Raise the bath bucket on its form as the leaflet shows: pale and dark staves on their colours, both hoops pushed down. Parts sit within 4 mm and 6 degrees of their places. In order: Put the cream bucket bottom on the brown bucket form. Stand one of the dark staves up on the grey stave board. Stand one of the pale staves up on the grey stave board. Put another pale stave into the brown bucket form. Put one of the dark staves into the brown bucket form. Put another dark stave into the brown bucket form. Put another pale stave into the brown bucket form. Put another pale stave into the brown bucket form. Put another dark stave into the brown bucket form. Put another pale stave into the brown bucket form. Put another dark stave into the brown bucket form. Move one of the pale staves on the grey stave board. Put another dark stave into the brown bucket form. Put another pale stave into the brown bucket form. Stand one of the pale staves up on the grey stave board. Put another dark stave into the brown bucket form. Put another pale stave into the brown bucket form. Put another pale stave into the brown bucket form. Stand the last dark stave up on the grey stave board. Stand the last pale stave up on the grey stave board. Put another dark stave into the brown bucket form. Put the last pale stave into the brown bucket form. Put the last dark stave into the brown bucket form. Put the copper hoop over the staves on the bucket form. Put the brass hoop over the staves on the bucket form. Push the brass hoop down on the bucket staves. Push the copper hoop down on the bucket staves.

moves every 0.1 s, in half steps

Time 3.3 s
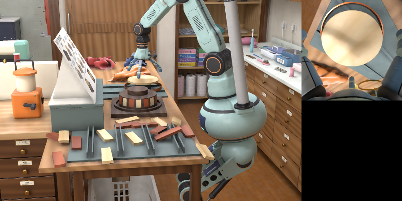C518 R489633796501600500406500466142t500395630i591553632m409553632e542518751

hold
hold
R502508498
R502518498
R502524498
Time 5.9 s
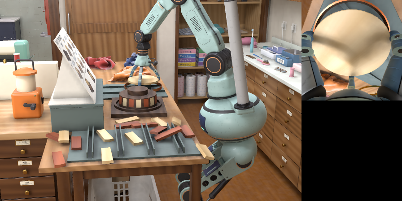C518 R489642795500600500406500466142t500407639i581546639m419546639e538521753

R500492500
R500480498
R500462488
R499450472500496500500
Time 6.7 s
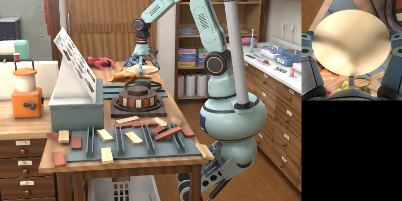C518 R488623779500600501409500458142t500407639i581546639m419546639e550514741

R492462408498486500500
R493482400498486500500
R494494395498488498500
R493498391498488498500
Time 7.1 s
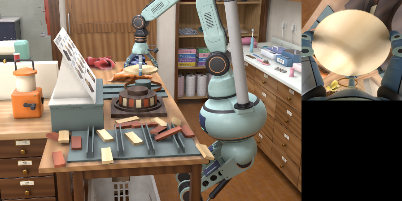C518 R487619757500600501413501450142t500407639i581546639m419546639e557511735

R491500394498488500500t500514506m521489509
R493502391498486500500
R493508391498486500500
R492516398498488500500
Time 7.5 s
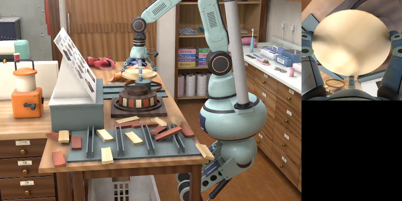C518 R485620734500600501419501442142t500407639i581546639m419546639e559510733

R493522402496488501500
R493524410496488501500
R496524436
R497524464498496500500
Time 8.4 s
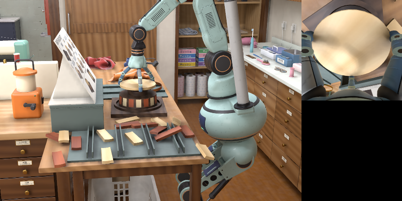C518 R484628717500600500423500436142t500407639i581546639m419546639e553512730

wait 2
Rt500515506i479488509
R500500500
R500502500
R500506500
R500508500
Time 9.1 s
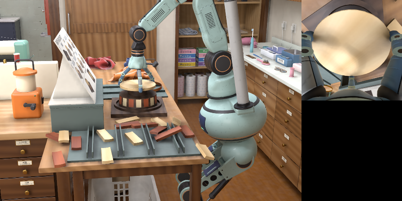C518 R484629717500600500423500436142t500407639i581546639m419546639e552512730

R500510500
R500508500
R500506500
R500506500
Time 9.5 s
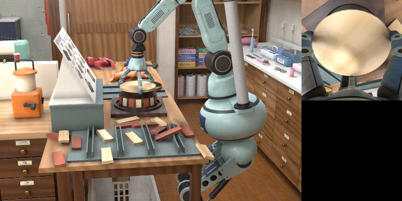C518 R484630717500600500423500436142t500407639i581546639m419546639e551513730

R500506500
R500504500
R500504500
R500506500
R500498500t500516507i480488509m520490509
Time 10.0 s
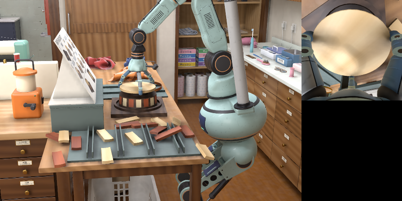C518 R484631717500600500423500436142t500407639i581546639m419546639e550513730

hold
R500500500
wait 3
Rt500512505i484490507m516491507
Rt500505502i494496503m506497503
Rt500499499i501500499m499500499
Rt500497498i502501498m497501498
Rt500495496i504502497m496502496
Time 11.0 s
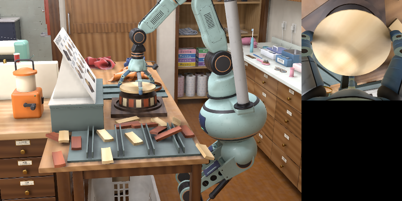C518 R484631717500600500423500436142t500405638i583547637m417547638e550513730

Rt500491493i508505495m492505494
hold
Rt500495497i504503497
hold
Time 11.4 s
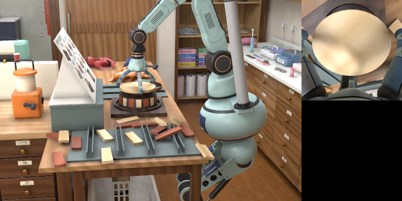C518 R484631717500600500423500436142t500396631i590552633m410552633e550513730

hold
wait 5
R500490500
R500480500
R502466502
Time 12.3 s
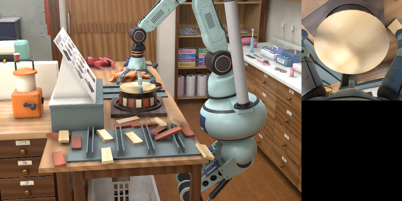C518 R484629717500600500423500436142t500396631i590552632m410552632e552512730

R500458500
R500462500
R500474500
R500486500
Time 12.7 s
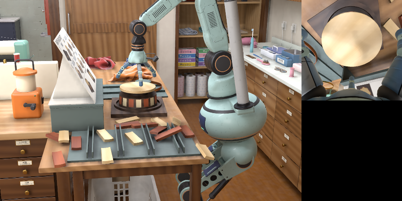C518 R484621717499600500423500436142t500396631i590552632m410552632e556511731

hold
hold
hold
Rt500501501m500500501
Rt500505505i495498504m505498504
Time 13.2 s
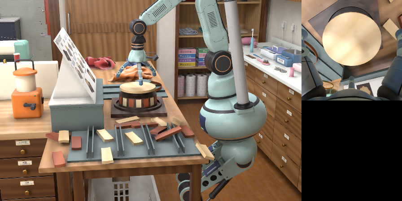C518 R484621717500600500423500436142t500396632i590552632m409552633e556511731

Rt500513510i488494509m512494509
Rt500518512i483491512m517491512
Rt500517510i485491510m515491510
Rt500510506i490494507
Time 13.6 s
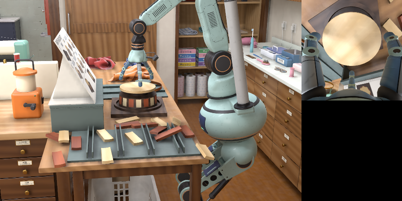C518 R484621717500600500423500436142t500416645i574543644m426543645e556511731

hold
hold
hold
R500486500
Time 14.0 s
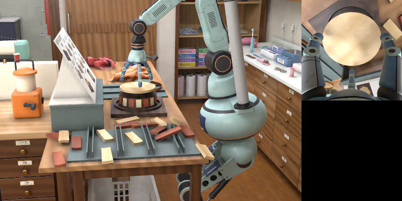C518 R484620717500600500423500436142t500418647i571541647m429541646e556511731

R500470500
R500464500
R500468500
R500480500
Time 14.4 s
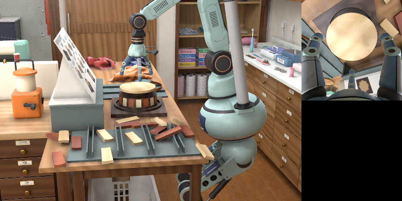C518 R484613717499600500423499436142t500418647i571541647m429541646e560510732

hold
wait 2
B499503500
B498508500
B497513500
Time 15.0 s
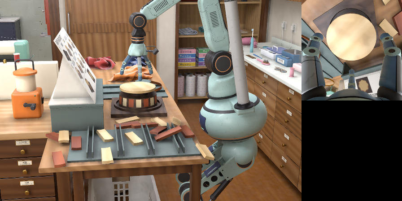C518 R484613716500600500423500436142t500418647i571541647m429541646e561510730

B495519500
B494524500
B493528501
B492531501
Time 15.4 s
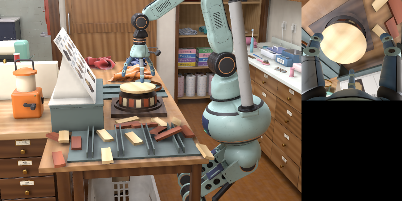C518 R487613706500600500423500436142t500418647i571541647m429541646e563510721

B491533500
B491535500
B491536501
B491536501
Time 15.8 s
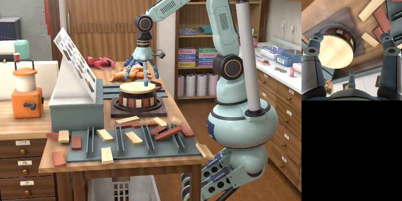C518 R492613691500600500423500436142t500418647i571541647m429541646e568510706

B491535500
B492533500
B492530500
B493527501
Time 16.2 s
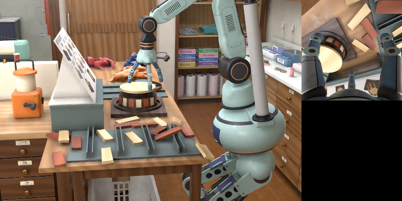C518 R496613676500600500423500436142t500418647i571541647m429541646e572510691

B494523501
B496519500
B497514500
B498508500
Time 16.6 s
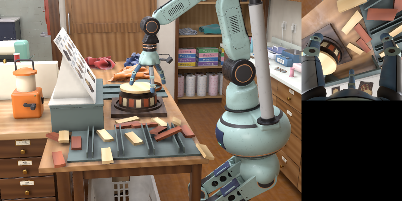C518 R498613667500600500424500436142t500418647i571541647m429541646e574510683

hold
hold
hold
hold
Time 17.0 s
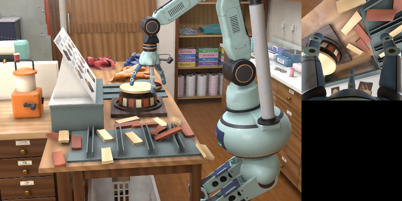C518 R498613667500600500424500436142t500418647i571541647m429541646e574510682

hold
hold
R488512500502484498500t500502500i498499500m502499501
R475524499505468495500t500503501i496497501m505497502
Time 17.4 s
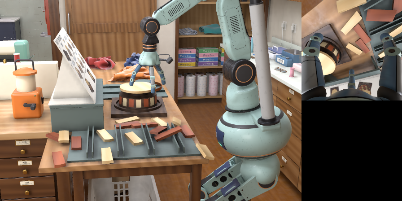C518 R498614667500600500427500432142t500418647i570541647m429541646e573510682

R460538496509450494500t500509503i489493504m513493505
R450548494511436494500t500502501i497498501m504498502
R446554494513430493500t500507502i491495503m509495503
R446554496513430495500t500498499i502501499m498501499
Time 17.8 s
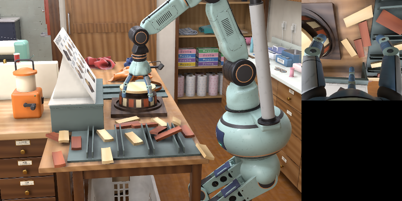C518 R488624666504600509463510408131t500424649i563536649m437536650e558516678

R448554494514430499500t500504501i495497501m505497501
R448552494515430501500t500495497i508505496m492504496
R450550495515432501500i507504497m493504497
R454550495513438504500t500495498
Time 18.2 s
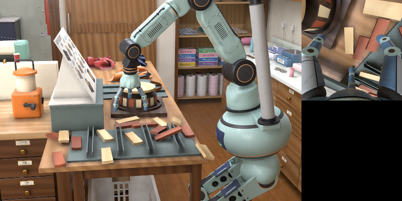C518 R476635666498598520514520403137t500423647i566538648m434538648e546523673

R467538496509456504500
R484524499505476503500
R494512499500490502500
R498506500
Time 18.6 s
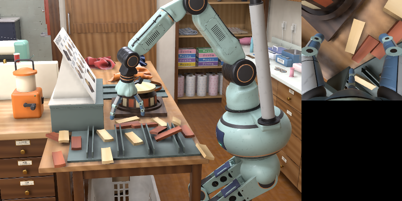C518 R471641665492597522535524409142t500420647i568539647m432539647e542526672

hold
hold
hold
R500502500
R500508500
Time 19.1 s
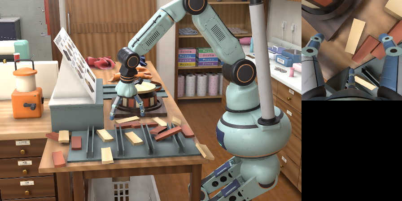C518 R471642665491597522535524409142t500420647i569539647m432539647e542526672

R500512500
R500512500
R500510502
R500510502
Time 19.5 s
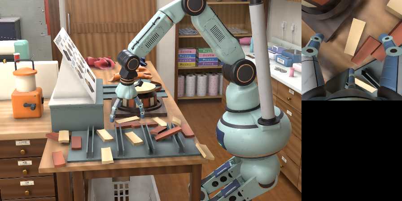C518 R471645666491597522535524409142t500420647i569539647m432539647e540527671

R500512502
R500512500
R500510500
R500510500
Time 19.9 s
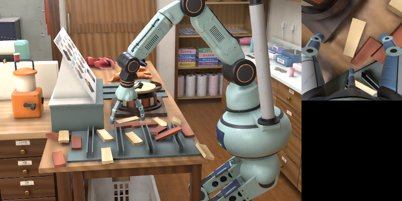C518 R471647666491597522535524409142t500420647i569539647m432539647e539528671

R500512500
R500512500
R500510500
R500508500
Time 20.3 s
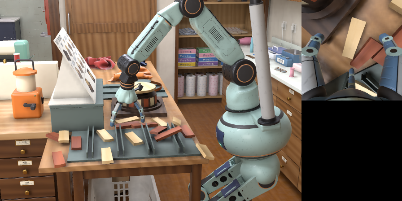C518 R471649666492597522535524409142t500420647i569539647m432539647e538529671

R500508500
R500506500
R500506500
R500506500
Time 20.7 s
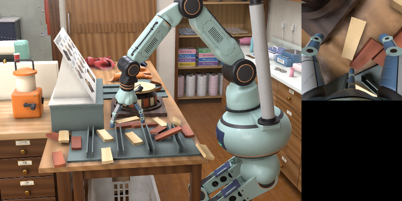C518 R471651666491597522535524409142t500420647i569539647m432539647e537530671

R500506500
R500506500
R500506500
R500506500
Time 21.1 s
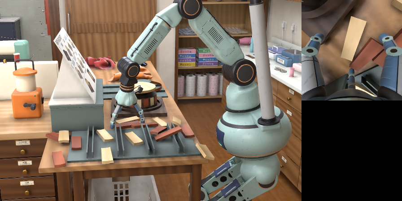C518 R471652665492597522535524409142t500420647i569539647m432539647e537530670

R500500502
Ri500501500
hold
hold
hold
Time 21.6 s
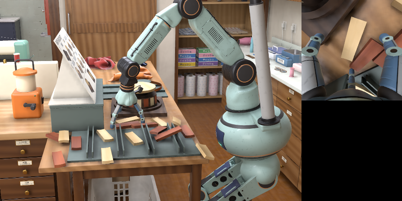C518 R471652666492597522535524409142t500420647i569540647m431540647e537530671

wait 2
R500498500t500506500i495497500m505497500
Rt500512500i489494500m510494500
Rt500511500i490494500m509495500
Rt500500501i498499501m501499501
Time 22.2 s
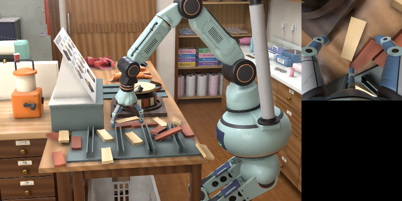C518 R471651666491597522535524409124t500432647i562534646m438535647e537530671

Rt500500501i495498502m505498502
Rt500504502i489495503m511495503
Rt500508501i487493502m513493502
Rt500508500i486493501m514493501
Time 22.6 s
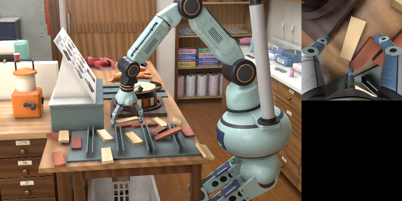C518 R471651666491597522535524409119t500435649i561531648m439532648e537530671

Ri486495501m514495501
hold
hold
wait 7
R500502500
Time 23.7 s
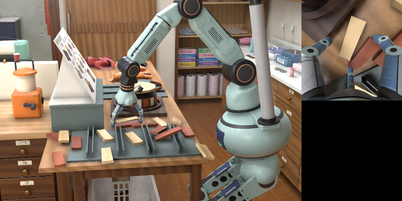C518 R471651666491597522535524409115t500439648i561530648m439530648e537530671

hold
hold
hold
R500494500
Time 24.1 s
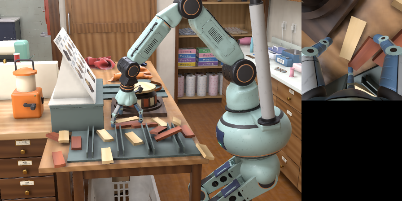C518 R471652666492597522535524409115t500439648i561530647m439530648e537530671

R500484500
R502470500
R504458499500506502500
R512458498500524502500
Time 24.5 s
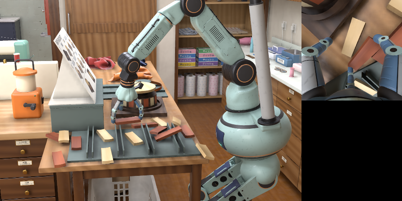C518 R472646666491597522533524409115t500439648i561530648m439530648e540527671

R521464494498542502500
R527470493499556504500
R531476492499564504500
R533478492499566504500
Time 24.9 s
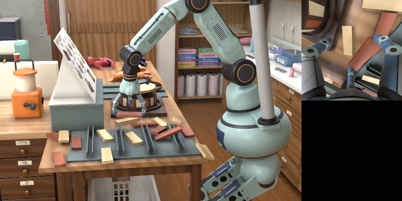C518 R477639664497597524495524403115t500439648i561530648m439530648e544524672

R533476493499568506500
R533476493501566506500
R533476492501566504500
R531476492501566504500
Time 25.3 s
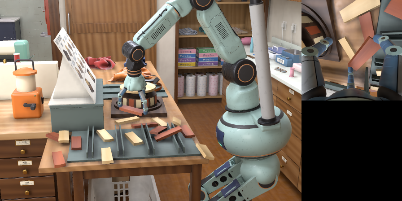C518 R485634663505597524448523418115t500439648i561530648m439530648e548522672

R531476492503568504500
R530480488503568504500
R527484482503568504500
R522490475503568504500
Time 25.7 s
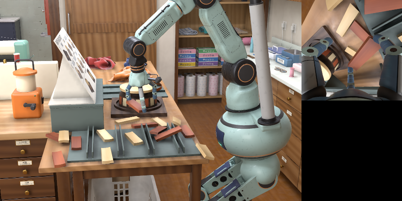C518 R492629660513597522414522454115t500439648i561530648m439530648e551520673

R516498466505566503500
R513502461504566501500
R513500461504566501500
R513500463504566499500
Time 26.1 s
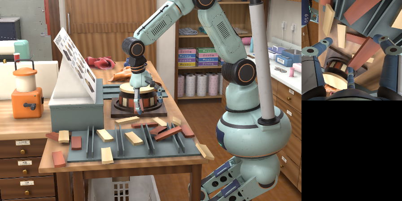C518 R495629652521596517402521502115t500439648i561530648m439530648e549521671

R515502462504566499500
R513502463504568499500
R509502464504568499500
R500506467504566497500
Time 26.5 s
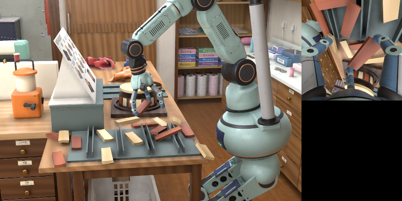C518 R498629643528596508416520550115t500439648i561530648m439530648e548522669

R490512471504564497500
R481518473504564497500
R477520476504566497500
R475520476501566496500
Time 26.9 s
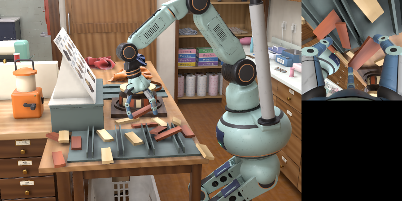C518 R495632637531595497450519585115t500439648i561530648m439530648e543526668

R477520476501564496500
R475520476501564496500
R477520476501566496500
R477520476499566496500
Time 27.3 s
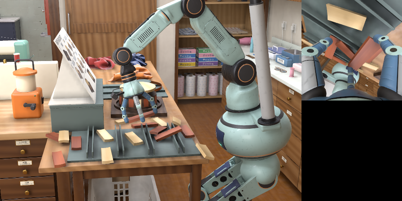C518 R489637631530594483497519598115t500439648i561530647m439530648e538529668

R479520478499560496500
R484520483500544498500
R492518489500528500500
R497512494498514500500
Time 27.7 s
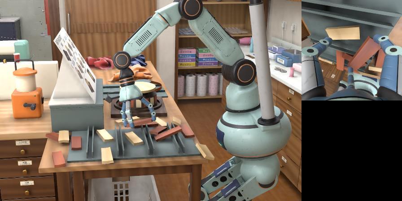C518 R486641627524593474531518593115t500439648i561530647m439530648e537531668

R498508498
hold
R500502500
hold
hold
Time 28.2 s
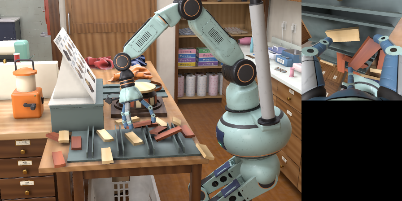C518 R485642627523593472533519593115t500439648i561530647m439530648e536531668

hold
R498502502
R496506503
R496508503
R498508502
